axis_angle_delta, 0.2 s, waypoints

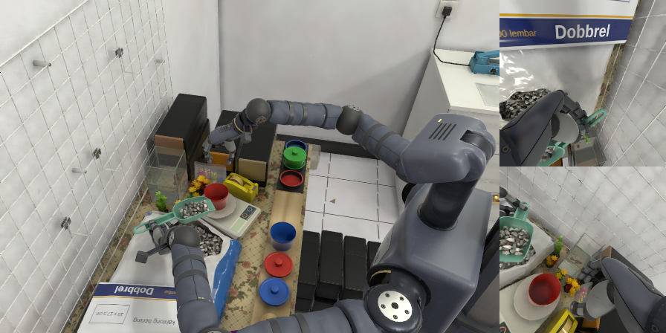R 677 -113 188, 4 4 -100, 93 38 5, 45, tips 15 17 125, 24 76 125, 6 76 125, -10 40 66, -21 39 60. L 710 182 142, 90 -43 -10, 7 -8 99, 0, tips 15 -39 124, 20 -53 125, 5 -51 126, -12 -50 121, -27 -47 108. Base. Camera 125 691 1044, 36 -65 -67, -86 -50 3

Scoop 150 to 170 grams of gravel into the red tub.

right position: 0.0 0.0 0.0; gripper: 4.4; thumb: 0.0 0.0 0.0; index: 0.0 -0.1 0.0; middle: 0.0 0.0 0.0; ring: -0.1 0.0 0.0; little: 0.0 0.0 0.0
left position: 0.0 -0.2 0.2; rotation: -0.97 -0.03 -0.24 0.2; thumb: 0.1 -2.7 -1.2; index: 0.0 1.4 -0.6; middle: -0.1 0.8 -0.4; ring: 0.0 0.1 -0.1; little: 0.1 0.4 -0.2
base: 0.0 0.0 0.0
